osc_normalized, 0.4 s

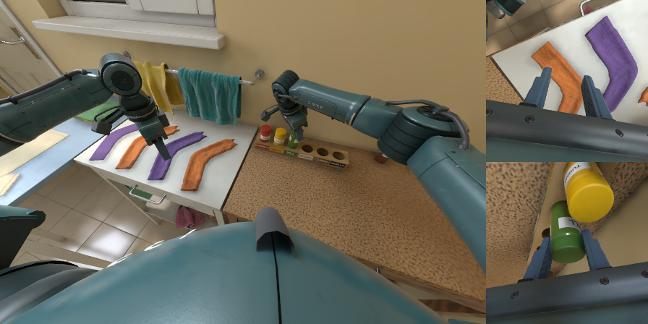R 605 -123 875, 16 -38 -91, 92 40 0, 41. L 400 287 934, 0 0 -100, 71 70 0, 43. Base. Camera 106 11 1272, 64 9 -76, 14 -99 0

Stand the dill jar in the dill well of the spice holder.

[0.001, 0.000, -0.050, 0.000, 0.000, 0.000, 0.32, 0.000, 0.000, 0.000, 0.000, 0.000, 0.000, 0.22, 0.000, 0.000, 0.000]
